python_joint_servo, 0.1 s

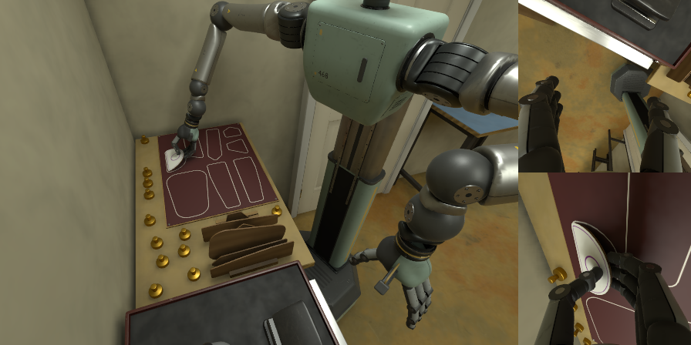R joints 77 85 -132 99 -12 -20 -66, 400 -566 890, 40 -14 -91, -85 31 -42, 6, tips 0 -12 144, 23 12 146, 0 13 146, -23 13 146. L joints 128 75 -136 128 -77 2 -131, 379 381 1116, -1 0 -100, 0 -100 0, 126, tips 0 76 145, 23 -74 147, 0 -74 147, -23 -74 147. Torso joints 922. Base. Camera 758 417 1676, -47 -57 -67, -78 63 2
right.servo_j([1.336, 1.485, -2.302, 1.726, -0.205, -0.341, -1.149])
right.gripper.move(0.006)
right.move_thumb(0.000, -0.012, 0.144)
right.move_index(0.023, 0.012, 0.146)
right.move_middle(0.000, 0.013, 0.146)
right.move_ring(-0.023, 0.013, 0.146)
left.servo_j([2.229, 1.303, -2.368, 2.227, -1.352, 0.040, -2.281])
left.gripper.move(0.126)
left.move_thumb(0.000, 0.076, 0.145)
left.move_index(0.023, -0.074, 0.147)
left.move_middle(0.000, -0.074, 0.147)
left.move_ring(-0.023, -0.074, 0.147)
torso.move(0.922)
base.move(0.000, 0.000, 0.000)

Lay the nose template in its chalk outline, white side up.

right.servo_j([1.252, 1.481, -2.211, 1.716, -0.213, -0.339, -1.151])
right.gripper.move(0.025)
right.move_thumb(0.000, -0.024, 0.145)
right.move_index(0.023, 0.020, 0.146)
right.move_middle(0.000, 0.021, 0.146)
right.move_ring(-0.023, 0.021, 0.146)
left.servo_j([2.231, 1.304, -2.367, 2.228, -1.355, 0.042, -2.280])
torso.move(0.921)
